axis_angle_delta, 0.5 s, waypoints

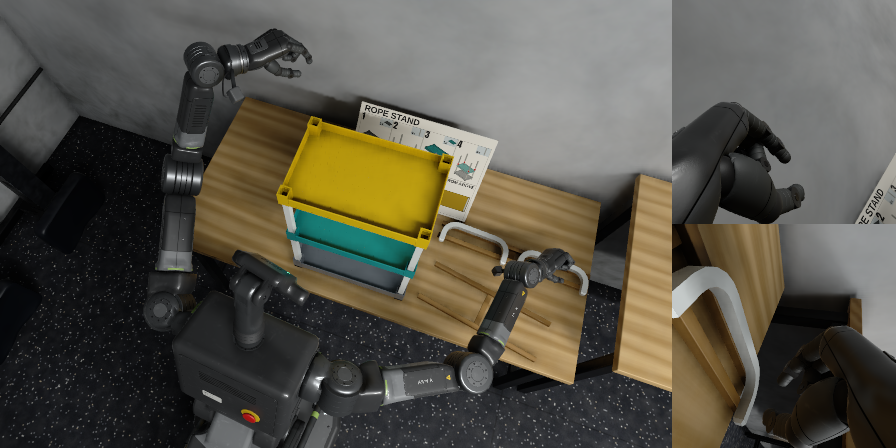R 693 -691 90, 3 -77 -64, 100 0 5, 14, tips 15 26 125, 16 67 125, 6 44 74, -10 41 66, -21 39 60. L 691 120 595, 45 -47 -76, -61 46 -65, 12, tips 15 -27 125, 15 -66 125, 6 -43 74, -10 -41 66, -21 -39 60. Base. Camera 17 -264 1437, 37 17 -91, 40 -91 0

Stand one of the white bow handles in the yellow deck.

right position: 0.0 0.1 0.1; rotation: -0.88 -0.44 0.18 0.1; gripper: 1.5; thumb: 0.0 0.0 0.0; index: 0.0 0.0 0.0; middle: 0.0 0.0 0.0; little: 0.0 0.0 0.0
left position: 0.0 0.2 0.0; rotation: -0.89 0.41 0.22 0.1; gripper: 1.3; index: 0.0 0.1 0.0; middle: 0.0 0.0 0.0; little: 0.0 0.0 0.0
base: 1.6 -3.9 3.8
